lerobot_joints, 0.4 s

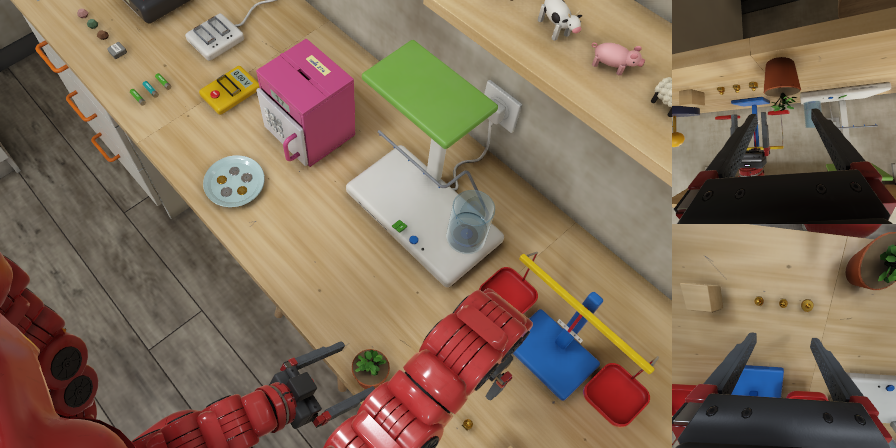R joints 68 34 -35 4 11 -36 5, 645 -301 83, 0 1 -100, 0 100 1, 80. L joints -65 7 -24 32 -87 -23 15, 495 -172 99, 88 -11 -46, 13 99 0, 80. Torso joints 529. Camera 303 -429 1152, 29 40 -87, 76 -65 -4
{"right_j1.pos": 68.0, "right_j2.pos": 33.5, "right_j3.pos": -34.9, "right_j4.pos": 3.7, "right_j5.pos": 10.8, "right_j6.pos": -35.8, "right_j7.pos": 5.2, "right_grip.pos": 100, "left_j1.pos": -65.2, "left_j2.pos": 6.6, "left_j3.pos": -24.2, "left_j4.pos": 32.3, "left_j5.pos": -87.2, "left_j6.pos": -23.3, "left_j7.pos": 15.2, "left_grip.pos": 100, "t1.pos": 529.2}

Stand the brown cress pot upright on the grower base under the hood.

{"right_j1.pos": 68.1, "right_j2.pos": 33.5, "right_j3.pos": -35.0, "right_j4.pos": 3.6, "right_j5.pos": 10.8, "right_j6.pos": -35.7, "right_j7.pos": 5.2, "right_grip.pos": 100, "left_j1.pos": -55.2, "left_j2.pos": 5.4, "left_j3.pos": -25.4, "left_j4.pos": 29.9, "left_j5.pos": -83.4, "left_j6.pos": -20.7, "left_j7.pos": 19.6, "left_grip.pos": 100, "t1.pos": 531.3}
